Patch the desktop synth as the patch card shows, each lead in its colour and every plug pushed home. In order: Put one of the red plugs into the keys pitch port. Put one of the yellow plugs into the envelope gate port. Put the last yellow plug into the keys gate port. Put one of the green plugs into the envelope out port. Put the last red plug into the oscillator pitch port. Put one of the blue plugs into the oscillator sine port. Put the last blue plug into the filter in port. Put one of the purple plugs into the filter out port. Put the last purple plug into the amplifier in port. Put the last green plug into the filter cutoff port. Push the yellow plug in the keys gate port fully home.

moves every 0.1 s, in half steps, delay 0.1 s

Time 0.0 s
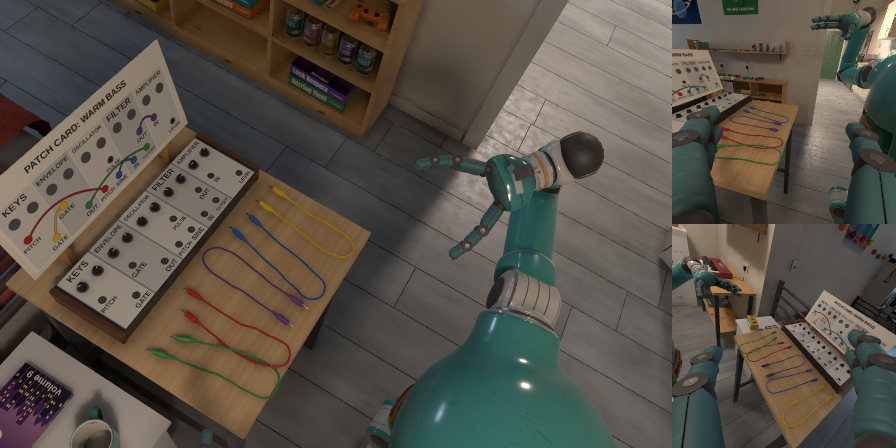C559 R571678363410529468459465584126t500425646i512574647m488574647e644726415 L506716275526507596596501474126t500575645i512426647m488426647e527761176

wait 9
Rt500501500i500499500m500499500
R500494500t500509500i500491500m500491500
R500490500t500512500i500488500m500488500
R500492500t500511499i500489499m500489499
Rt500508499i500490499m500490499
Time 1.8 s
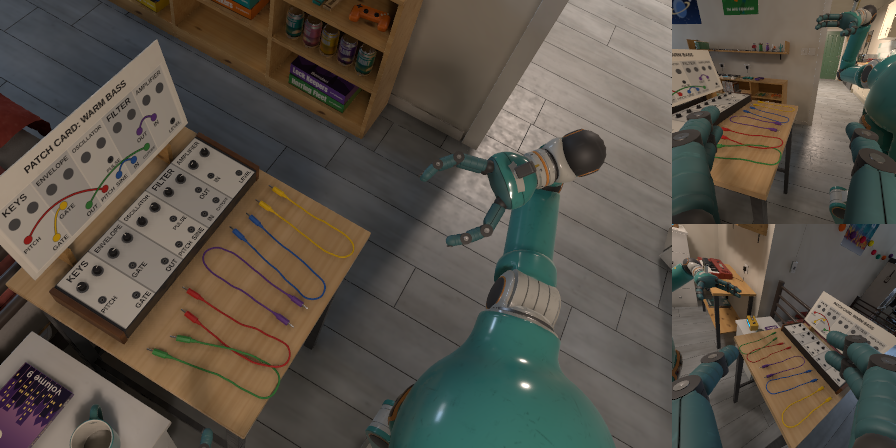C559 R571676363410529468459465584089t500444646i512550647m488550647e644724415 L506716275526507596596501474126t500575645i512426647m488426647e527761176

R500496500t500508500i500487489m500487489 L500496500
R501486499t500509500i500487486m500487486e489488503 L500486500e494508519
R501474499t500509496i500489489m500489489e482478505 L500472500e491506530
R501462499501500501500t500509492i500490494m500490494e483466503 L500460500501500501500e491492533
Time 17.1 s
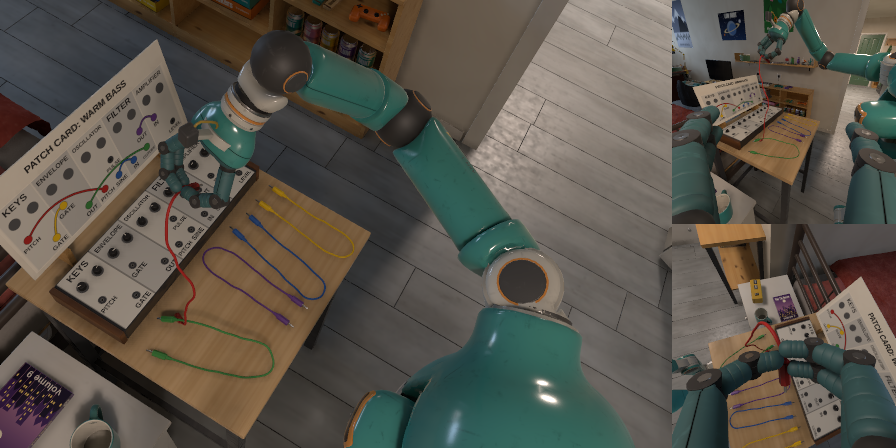C559 R474664353447578467433485573000t500491629i512504629m488510631e555668397 L489678244505506600600502495126t500575645i512426647m488426647e527735169

R514456505499500504500
R527466509500500503500
R536476511
R536484511
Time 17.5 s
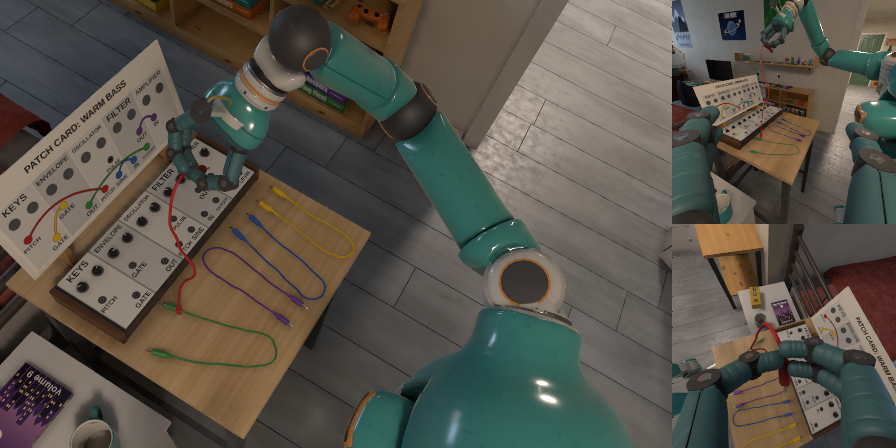C559 R478654354445577467434483573000t500491629i512504629m488510631e555664397 L489678244505506600600501495126t500575645i512426647m488426647e527735169

R534492510
R534494513
R536498511
R536504511
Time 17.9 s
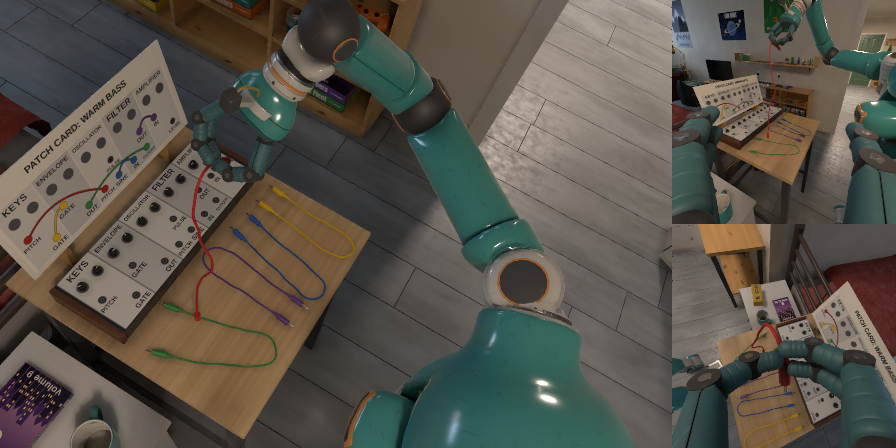C559 R486652357444577468434483573000t500491629i512504629m488510631e561663400 L489678244505506600600501495126t500575645i512426647m488426647e527735169

R536512511
R536518511
R534528510
R532538510
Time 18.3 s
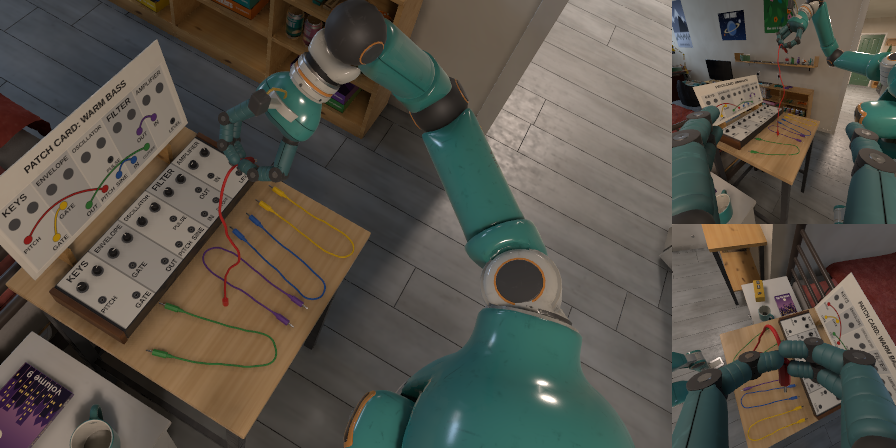C559 R493656359444577468434483573000t500491629i512504629m488510631e569665403 L489678244505506600600502495126t500575645i512426647m488426647e527735169

R520548508499498499500
R506556503
R496566499498500496500
R491576497
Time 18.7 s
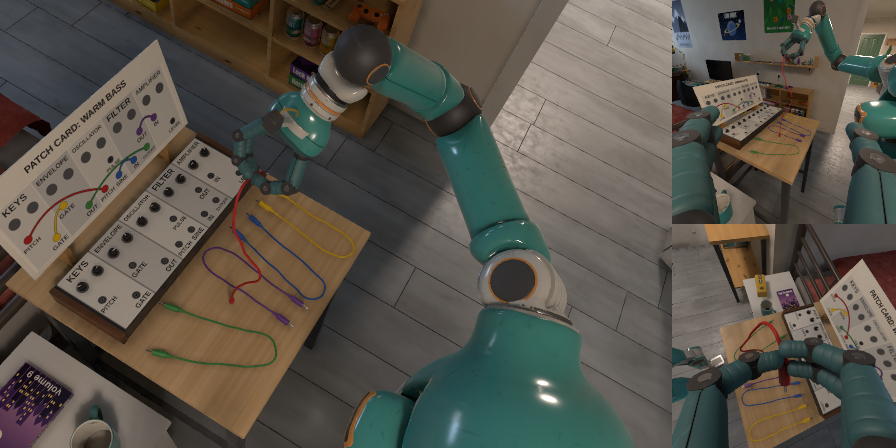C559 R497667360445577467433484573000t500491629i512504628m488510631e577671406 L489678244505506600600502495126t500575645i512426647m488426647e528735169

R484586496498500496500
R477594492500502500500
R464600489502504515500
R453604486500506533500
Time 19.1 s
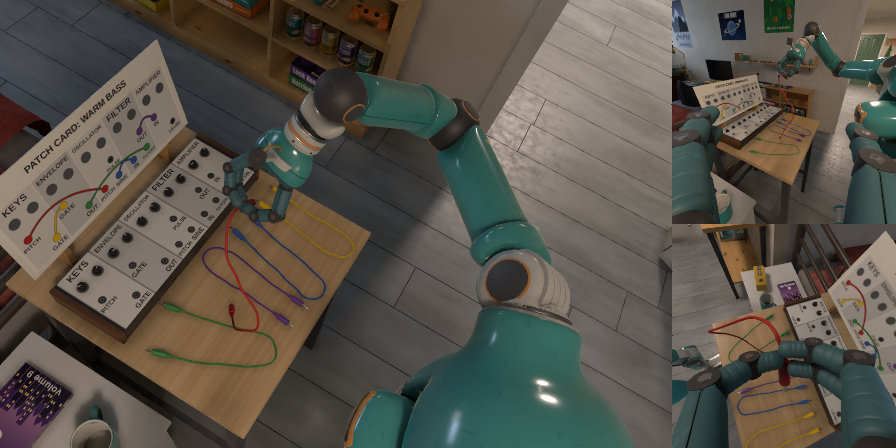C559 R492686359445577468434484574000t500491629i512503628m488510631e580680406 L489678244505506600600501495126t500575645i512426647m488426647e527735169

R440600482487510543500
R430590479473514549500
R423580477461522551500
R420570477454530550500
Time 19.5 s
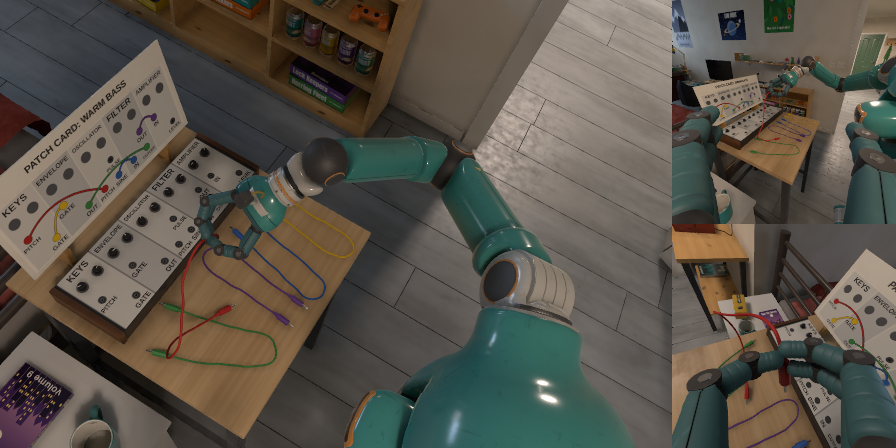C559 R478706355421551466448475582000t500491629i512503628m488510631e587703402 L489678244505507600600502495126t500575645i512426647m488426647e527735169

R416560476452536546500
R413554476456540541500e478638365
R414552475464542535500e463614349
R414550472474544531500e453594328
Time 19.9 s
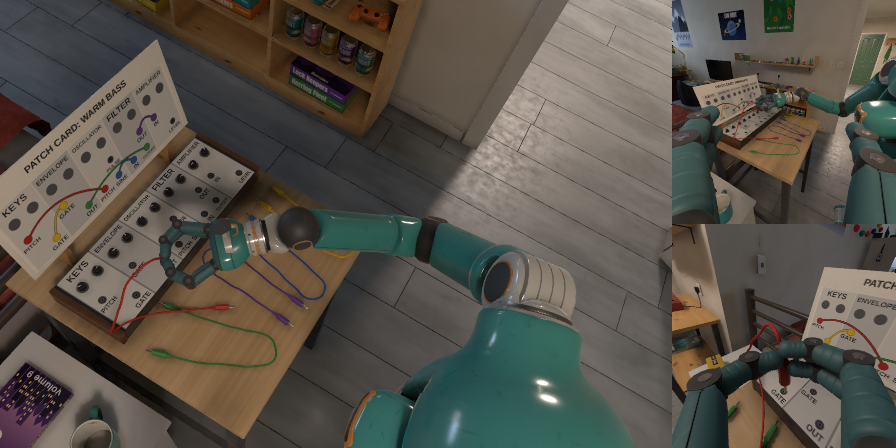C559 R459718352403513479478492597000t500491629i512503628m488510631e586734379 L489678244505507600600502495126t500575645i512426647m488426647e527735169

R417546472485540522500e443566329
R423544475495530512500
R433544481497518503500
R443542485499508499500
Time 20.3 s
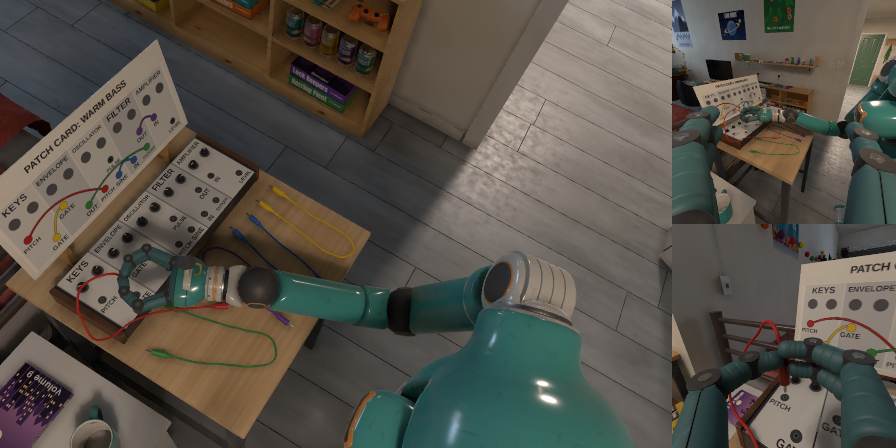C559 R443728347400499503503500600000t500491629i512503628m488510631e575748346 L489678244505506600600501495126t500575645i512426647m488426647e528735169

R454538490500502497500t500518486i500492495m500480489
R464534494
R480522498
R493508499
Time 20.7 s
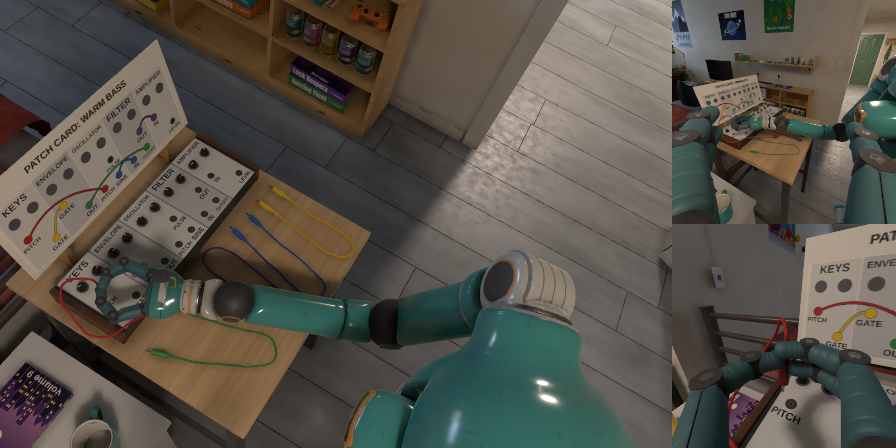C559 R434736346400500505505500600000t500492629i512500627m488511632e566747339 L489678244505506600600502495126t500575645i512426647m488426647e528735169

hold
Ri500491494m500479488
hold
hold
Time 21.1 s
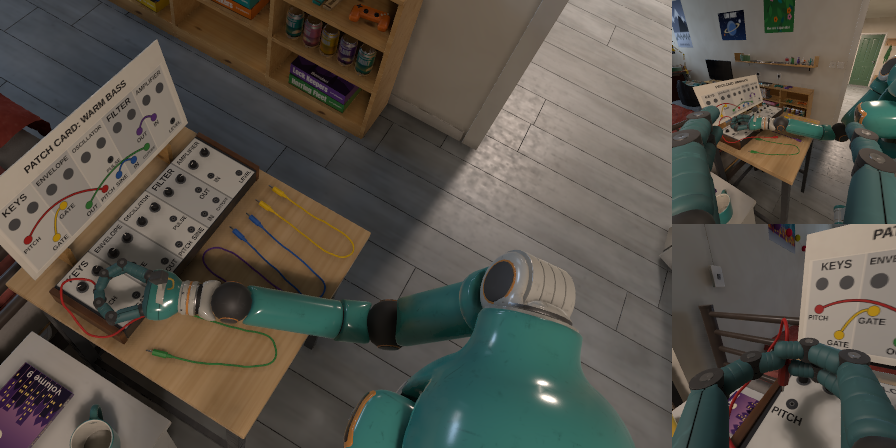C559 R433737346400500505505500600000t500493629i512500628m488511632e566747339 L489678244505506600600502495126t500575645i512426647m488426647e528735169

R496508502
R492516500
R493512499
hold
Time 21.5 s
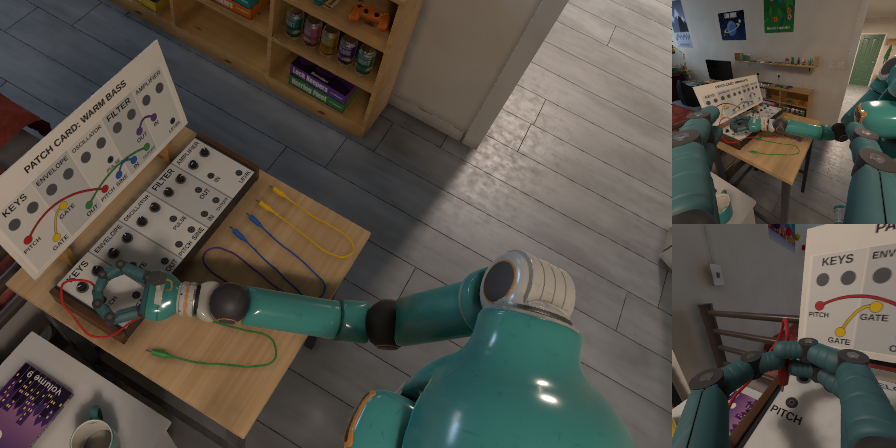C559 R432739346400500505505500600000t500493630i512499628m488511632e565746339 L489678244505506600600501495126t500575645i512426647m488426647e528735169

hold
R500500500
hold
R499510504513500501500
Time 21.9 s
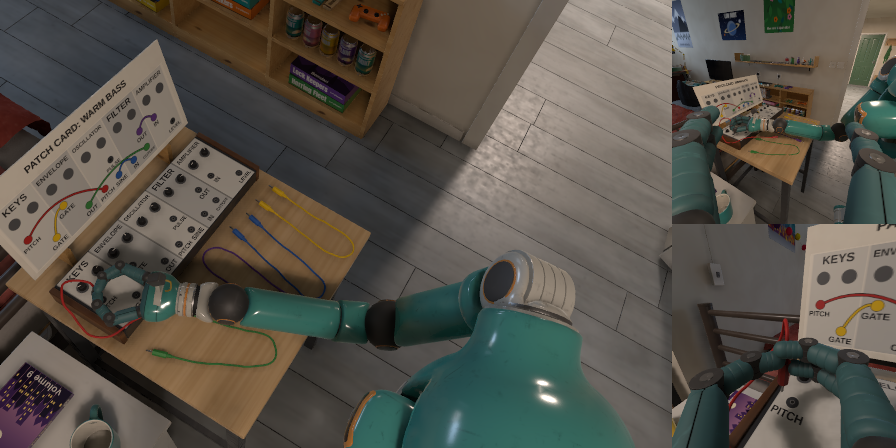C559 R432739346400500505505500600000t500493630i512499628m488511632e565746338 L489678244505506600600502495126t500575645i512426647m488426647e528735169

R497518509527500500500
R496520507524500501500
R497514503
R500512500
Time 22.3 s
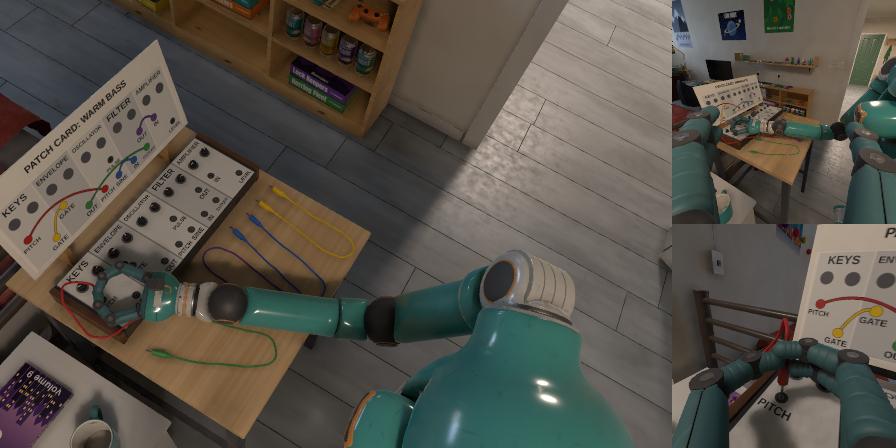C559 R432742347400499505505486599000t500493630i512499628m488511632e565746340 L489678244505506600600501495126t500575645i512426647m488426647e528735169

R500508500
R500506500
R500504500
R500508500
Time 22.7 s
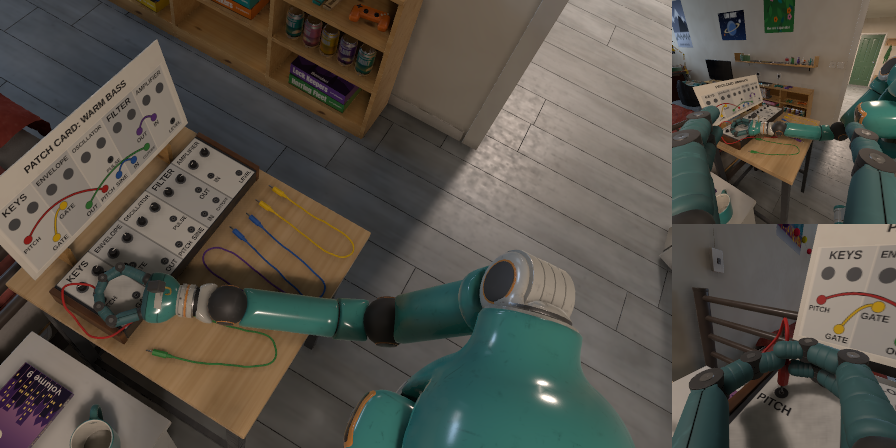C559 R432744347400499505505486599000t500493630i512499628m488511632e564746340 L489678244505506600600502495126t500575645i512426647m488426647e528735169

R501510499
R500508500
hold
hold
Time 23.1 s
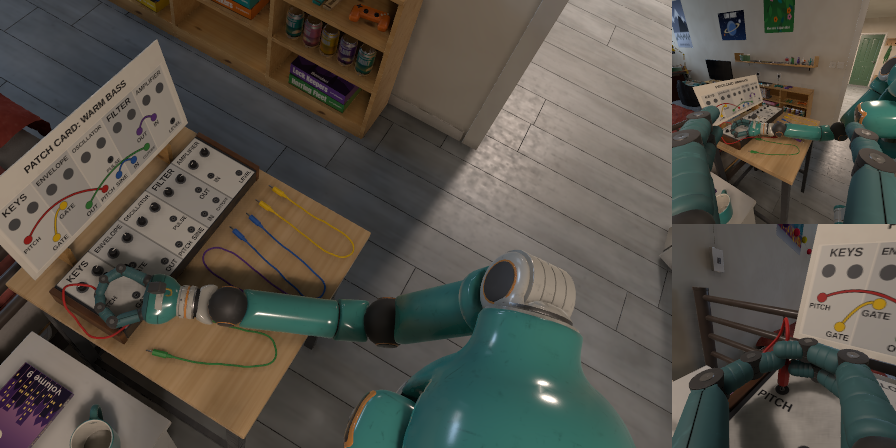C559 R432745347400499505505486599000t500493629i512499628m488511632e565746339 L489678244505506600600502495126t500575645i512426647m488426647e528735169

R500504500
hold
R500506500
R500508500
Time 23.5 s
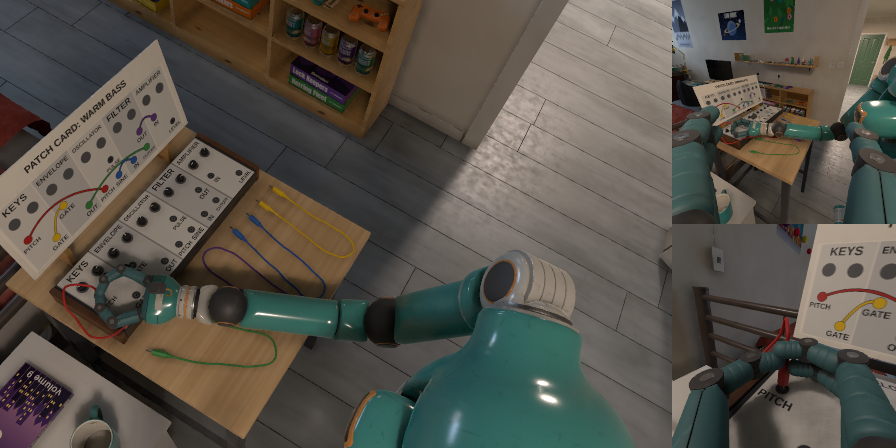C559 R432745347400499505505486599000t500493629i512499628m488511632e565746339 L489678244505506600600501495126t500575645i512426647m488426647e528735169

R500512500
R500518500
R500524500
R503528500
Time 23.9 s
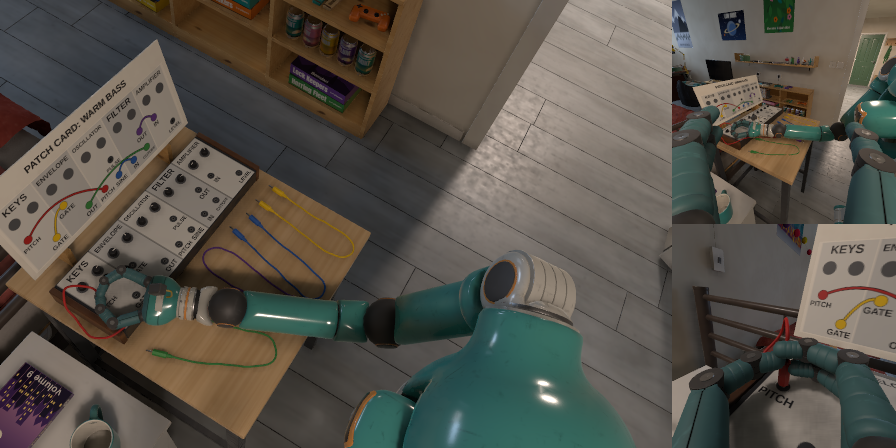C559 R432746347400498505505486599000t500493629i512499628m488511632e564746339 L489678244505506600600502495126t500575645i512426647m488426647e528735169

R503532500
R504536501
R504538501
hold
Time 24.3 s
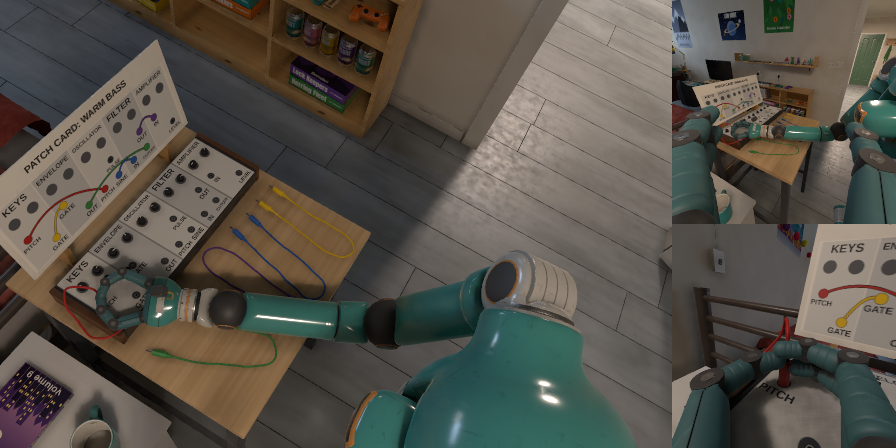C559 R432747347400496505506486599000t500493630i512499628m488511632e564746339 L490678244505506600600502495126t500575645i512426647m488426647e528735169

R501532501
R501522501
R501514501
R499506501
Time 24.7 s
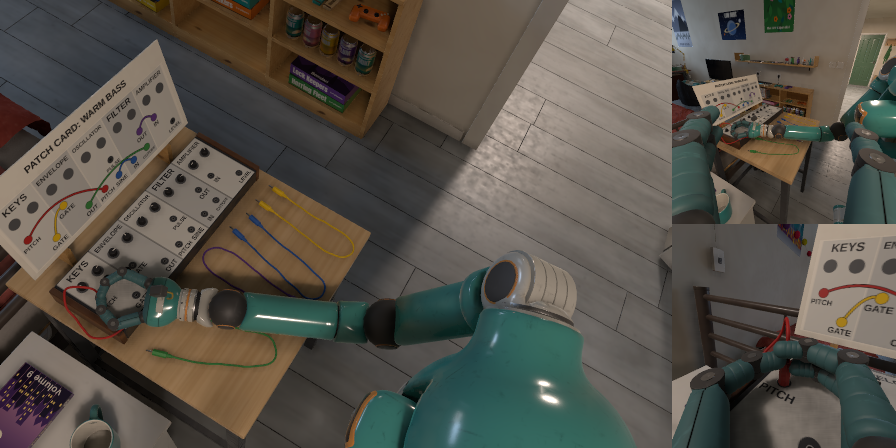C559 R432747347400497505505486599000t500493630i512499628m488511632e564746339 L489679244505506600600501495126t500575645i512426647m488426647e528735169

R499504501t500518485i500491493m500478487
hold
hold
hold
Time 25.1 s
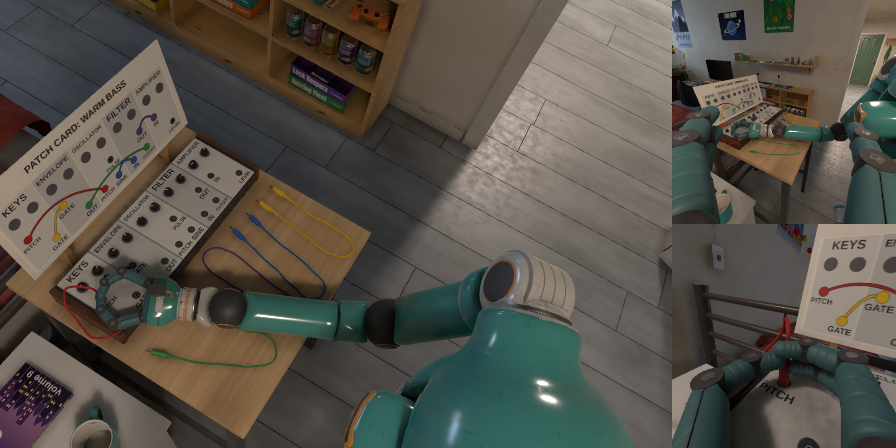C559 R432747347400499505505486599000t500493630i512499628m488511632e565746339 L489678244505506600600502495126t500575645i512426647m488426647e527735169

Rm500481489
Rt500514488i500496495m500482490
Rt500502496i500507500m500494495
Rt500491499i500514502m500504498
R500504500t500488500i500515502m500506499
Rt500488501i500518504m500506500
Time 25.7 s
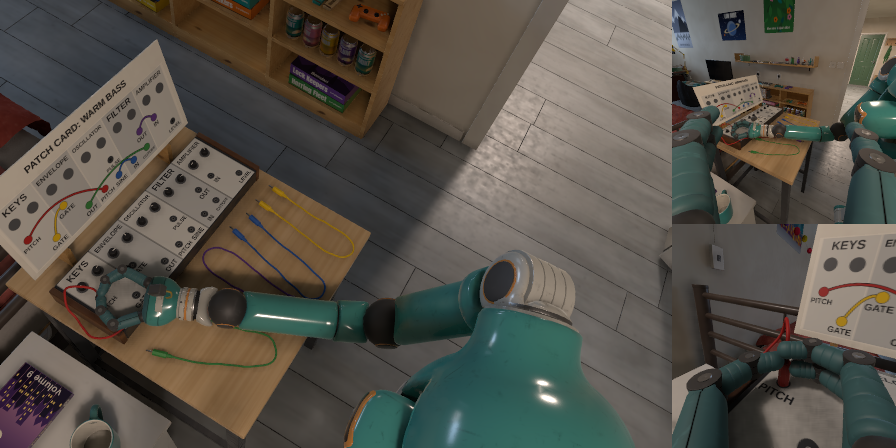C559 R432747347400499505505486599003t500489628i512505628m488513630e564746339 L489678244505506600600502495126t500575645i512426647m488426647e527735169

Rt500494501i500515503m500504500
Rt500499500i500512502m500501500
Ri500501500
R510500501i500497500
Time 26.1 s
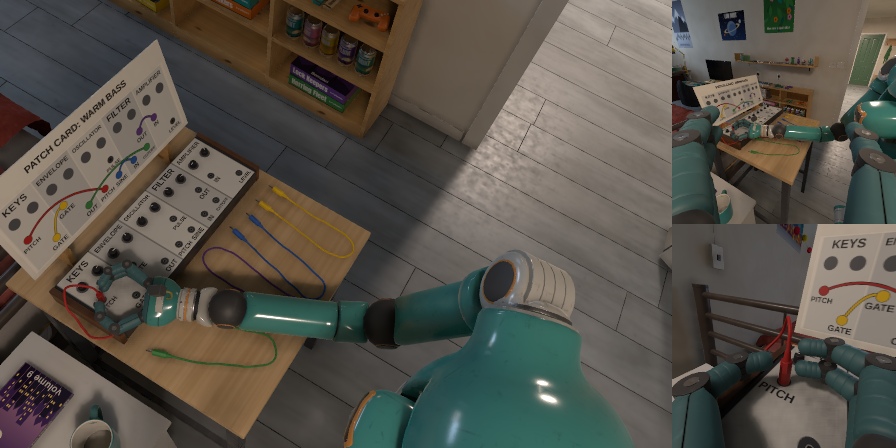C559 R432748347400499505505486599021t500481629i512522631m488517631e565746339 L489678244505506600600502495126t500575645i512426647m488426647e527735169

R521498501i500495500
R534498504i500497500
R546498510
R556500519500502500500
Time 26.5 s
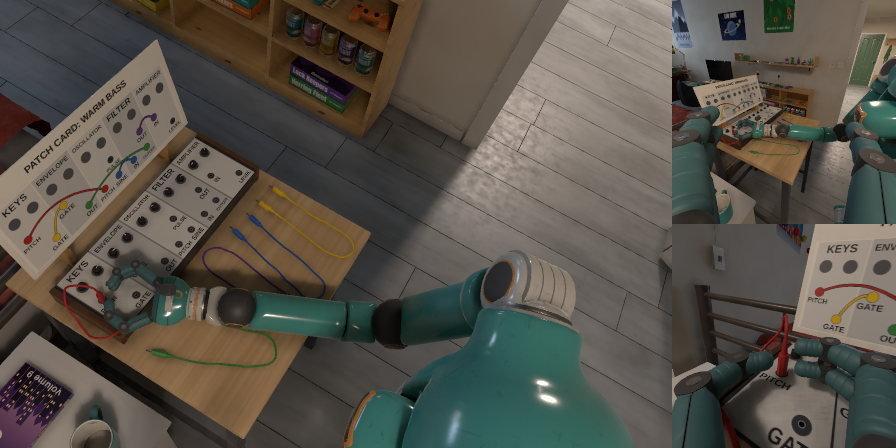C559 R437747348400499505505486599018t500482629i512517631m488517631e569748339 L489678244505506600600502495126t500575645i512426647m488426647e527735169

R563498529501502499500
R571498541511508491500
R576498554525512482500e569510523
R576498562541512467500e564496554
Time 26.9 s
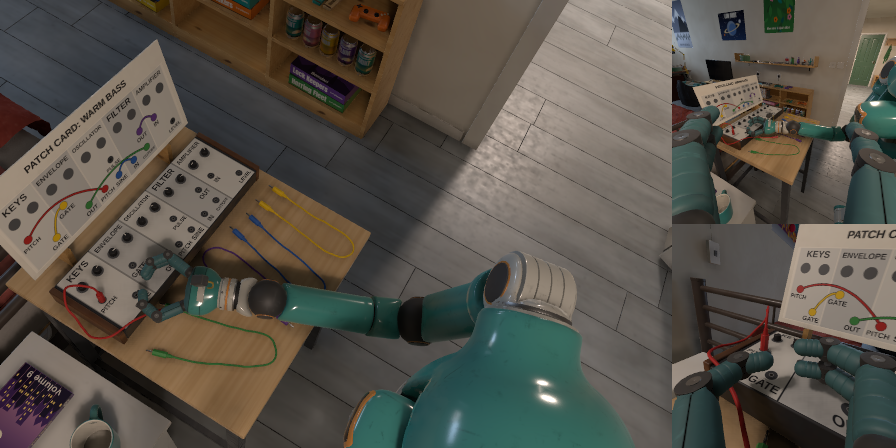C559 R451746355401503510509480598018t500482629i512517631m488517631e582751343 L489678244505506600600502495126t500575645i512426647m488426647e527735169

R572498564555506456500e551478592
R567498565560496450500e537452627
R565504566560488444500e527426650
R562500568559478443500e517396658
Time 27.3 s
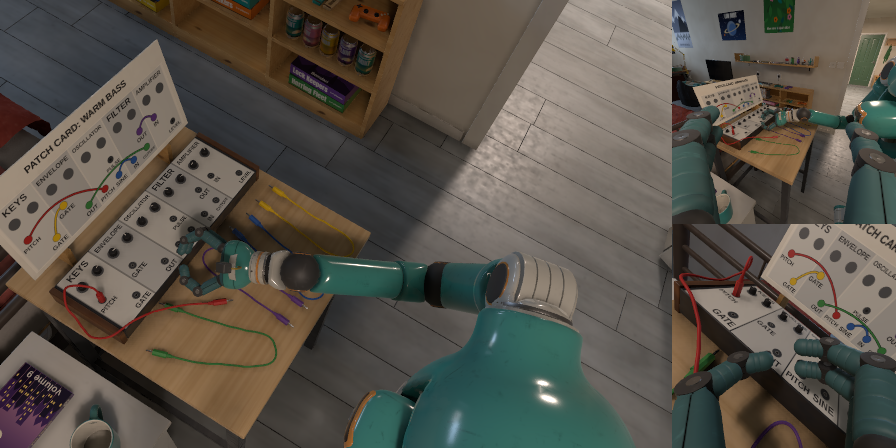C559 R467746368406530517496442581018t500482629i512517631m488517631e594747361 L489678244505506600600502495126t500575645i512426647m488426647e528735169

R561504570556470443500
R559504571553462443500
R558504573547456443500
R555502573543450445500
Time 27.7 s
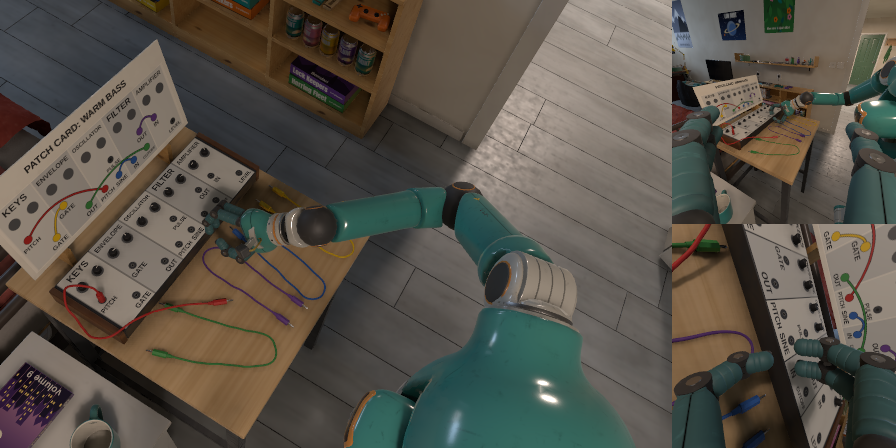C559 R481747383422560515452426546018t500482629i512517631m488517631e598721392 L489678244505506600600502495126t500575645i512426647m488426647e528735169

R554502572541446448500
R553502569536440449500
R551502566532436451500
R545502561528434452500
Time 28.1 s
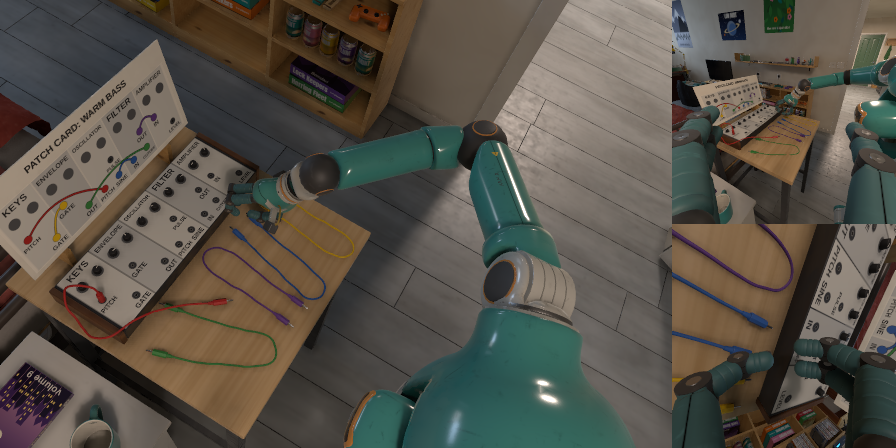C559 R493748397445583509416445498018t500482629i512517631m488517631e598691406 L489678244505506600600502495126t500575645i512426647m488426647e528735169

R540506557524432454500
R537508551518428454500
R536508547515428454500
R533510544511430459500
